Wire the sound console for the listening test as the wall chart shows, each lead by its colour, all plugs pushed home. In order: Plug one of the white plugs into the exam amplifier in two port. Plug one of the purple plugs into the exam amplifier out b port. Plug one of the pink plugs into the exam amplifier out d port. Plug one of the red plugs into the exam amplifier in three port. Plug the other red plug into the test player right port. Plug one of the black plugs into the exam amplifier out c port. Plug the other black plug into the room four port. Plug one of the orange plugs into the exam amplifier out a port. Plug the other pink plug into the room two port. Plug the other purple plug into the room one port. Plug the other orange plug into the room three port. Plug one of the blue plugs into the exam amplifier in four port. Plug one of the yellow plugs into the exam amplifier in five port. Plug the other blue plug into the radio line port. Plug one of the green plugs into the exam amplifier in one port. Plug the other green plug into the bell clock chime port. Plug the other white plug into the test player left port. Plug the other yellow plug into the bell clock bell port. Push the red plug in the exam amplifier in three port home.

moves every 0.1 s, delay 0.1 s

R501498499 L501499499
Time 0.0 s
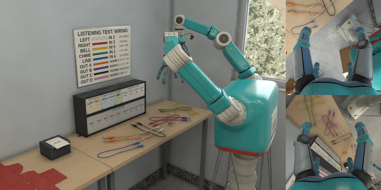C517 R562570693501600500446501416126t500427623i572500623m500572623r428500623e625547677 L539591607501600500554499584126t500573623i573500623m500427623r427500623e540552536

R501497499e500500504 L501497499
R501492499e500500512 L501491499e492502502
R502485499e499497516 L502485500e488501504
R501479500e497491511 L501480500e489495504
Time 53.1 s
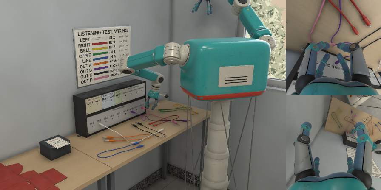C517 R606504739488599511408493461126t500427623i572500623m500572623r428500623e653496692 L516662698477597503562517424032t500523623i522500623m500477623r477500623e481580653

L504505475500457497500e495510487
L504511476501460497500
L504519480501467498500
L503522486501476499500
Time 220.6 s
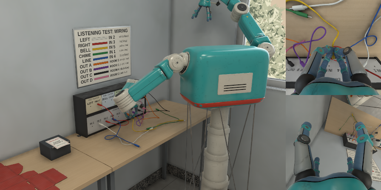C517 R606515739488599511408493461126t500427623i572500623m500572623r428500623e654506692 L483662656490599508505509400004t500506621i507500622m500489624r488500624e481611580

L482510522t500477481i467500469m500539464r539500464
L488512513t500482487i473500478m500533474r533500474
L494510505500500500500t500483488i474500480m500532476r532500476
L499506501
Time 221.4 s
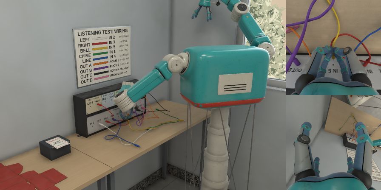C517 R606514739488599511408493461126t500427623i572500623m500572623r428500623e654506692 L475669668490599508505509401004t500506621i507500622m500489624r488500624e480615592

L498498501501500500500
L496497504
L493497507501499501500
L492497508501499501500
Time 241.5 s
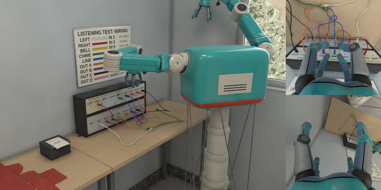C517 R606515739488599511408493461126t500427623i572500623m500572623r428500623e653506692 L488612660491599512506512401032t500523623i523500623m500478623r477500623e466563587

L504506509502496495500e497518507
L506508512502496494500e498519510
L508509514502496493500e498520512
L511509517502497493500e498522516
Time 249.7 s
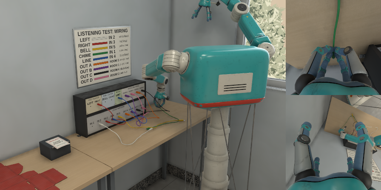C517 R606515739488599511408493461126t500427623i572500623m500572623r428500623e654506692 L533675746489598515481513403006t500508622i508500622m500489624r487500624e514595677

L500488500t500490494i484500490m500521487r522500487
L500495500t500489494i483500489m500523486r523500486
Lt500489493i482500488m500524485r524500485
Lt500488492i481500487m500525484r525500484
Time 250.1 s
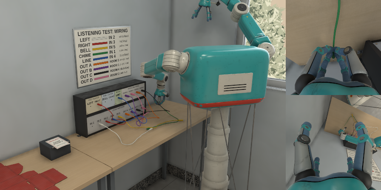C517 R606515739488599511408493461126t500427623i572500623m500572623r428500623e653506692 L532672746490598514481512403006t500508622i508500622m500489624r487500624e511592677

L501498499t500487492i480500486m500526483r526500483
L506495500t500486491i479500485m500527481r527500482
L513491501500502499500i478500484m500528480r528500481
L525484503500504499500t500485490i477500483m500529479r529500480
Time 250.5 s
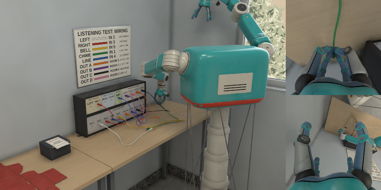C517 R606515739488599511408493461126t500427623i572500623m500572623r428500623e653506692 L534671747490598515480512403005t500507622i508500622m500489624r487500624e512592678

L534478504500505500500t500484489i476500481m500530477r530500478
L539473505501506500500t500483488i475500480m500531476r531500477
L540471504501507500500i474500479m500532475r532500476
L539468503501507501500e518482510
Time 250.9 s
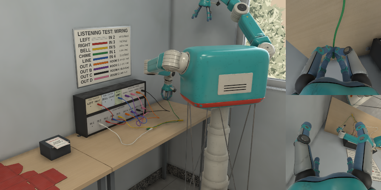C517 R606515739488599511408493461126t500427623i572500623m500572623r428500623e653506692 L549661749492598516472513405005t500507622i508500622m500489624r488500624e517588681

L536465502502507501500
L534462501503507501500
L532460500504507502500
L530459500505507502500
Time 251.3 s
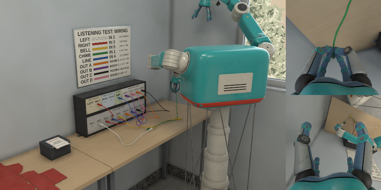C517 R606515739488599511408493461126t500427623i572500623m500572623r428500623e654506692 L564646750492598520462516409005t500507622i508500622m500489624r488500624e524580685

L530460499505507502500
L529460499504507501500
L528459500504507501500e515476505
L527460501505507501500
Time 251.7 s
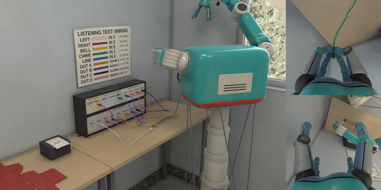C517 R606515739488599511408493461126t500427623i572500623m500572623r428500623e654506692 L577629751492596528452521415005t500507622i508500622m500489624r488500624e529572687

L525460501505506502500
L524460501505506501500
L523460501505506501500
L521461501505505501500
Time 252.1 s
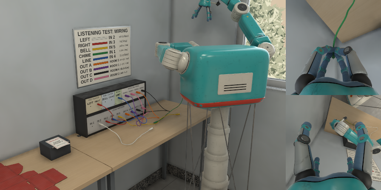C517 R606515739488599511408493461126t500427623i572500623m500572623r428500623e654506692 L588612752494593536444526422005t500507622i508500622m500489624r488500624e535562688

L520464501504505501500
L515473501503504501500
L510483500502503500500
L505491500
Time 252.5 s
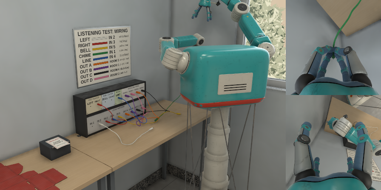C517 R606514739488599511408493461126t500427623i572500623m500572623r428500623e654506692 L595600753495591541439529427005t500507622i508500622m500489624r488500624e541554688

hold
hold
hold
hold
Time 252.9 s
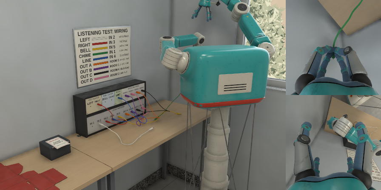C517 R606515739488599511408493461126t500427623i572500623m500572623r428500623e654506692 L596598754495591542438530428005t500507622i508500622m500489624r488500624e542554688

hold
hold
hold
hold
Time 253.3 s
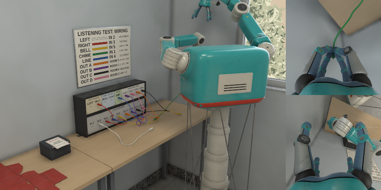C517 R606515739488599511408493461126t500427623i572500623m500572623r428500623e654506692 L596598754495591542438530428005t500507622i508500622m500489624r488500624e542554688

hold
hold
hold
hold
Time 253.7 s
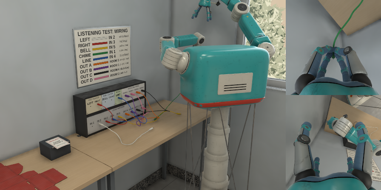C517 R606515739488599511408493461126t500427623i572500623m500572623r428500623e654506692 L596598754495591542438530428005t500507622i508500622m500489624r488500624e542554688

hold
hold
hold
hold
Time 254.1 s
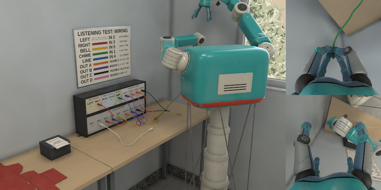C517 R606515739488599511408493461126t500427623i572500623m500572623r428500623e654506692 L596598754495591542438530428005t500507622i508500622m500489624r488500624e542554688

hold
L498494497502500500500
L494488496504500501500e489491498
L488479494507500501500e482485497
